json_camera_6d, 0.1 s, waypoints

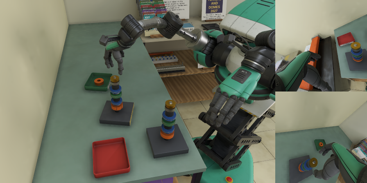R -93 -96 861, 1 81 59, -63 -46 63, 58, tips 15 10 124, 24 83 126, 6 83 125, -10 41 66, -22 39 59. L 250 54 617, 1 81 59, 80 -36 48, 96, tips 15 12 123, 21 -106 124, 4 -106 125, -13 -107 122, -28 -104 102. Base. Camera 691, -1 -80 -59
{"right": {"position": [-0.093, -0.096, 0.861], "rotation": [-0.780, 0.372, -0.503, -0.626, -0.458, 0.632], "gripper": 0.058, "thumb": [0.015, 0.010, 0.124], "index": [0.024, 0.083, 0.126], "middle": [0.006, 0.083, 0.125], "ring": [-0.010, 0.041, 0.066], "little": [-0.022, 0.039, 0.059]}, "left": {"position": [0.250, 0.054, 0.617], "rotation": [-0.598, -0.472, 0.648, 0.802, -0.359, 0.478], "gripper": 0.096, "thumb": [0.015, 0.012, 0.123], "index": [0.021, -0.106, 0.124], "middle": [0.004, -0.106, 0.125], "ring": [-0.013, -0.107, 0.122], "little": [-0.028, -0.104, 0.102]}, "base": [0.000, 0.000, 0.000]}

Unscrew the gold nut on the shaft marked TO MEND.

{"right": {"position": [-0.095, -0.082, 0.872], "rotation": [-0.802, 0.356, -0.480, -0.598, -0.470, 0.649], "gripper": 0.058, "thumb": [0.015, 0.010, 0.124], "index": [0.024, 0.083, 0.126], "middle": [0.006, 0.083, 0.125], "ring": [-0.010, 0.040, 0.067], "little": [-0.022, 0.039, 0.059]}, "left": {"position": [0.250, 0.053, 0.616], "rotation": [-0.597, -0.474, 0.648, 0.802, -0.358, 0.478], "gripper": 0.096, "thumb": [0.015, 0.012, 0.123], "index": [0.021, -0.106, 0.124], "middle": [0.004, -0.106, 0.125], "ring": [-0.013, -0.107, 0.122], "little": [-0.028, -0.104, 0.102]}, "base": [0.000, 0.000, 0.000]}
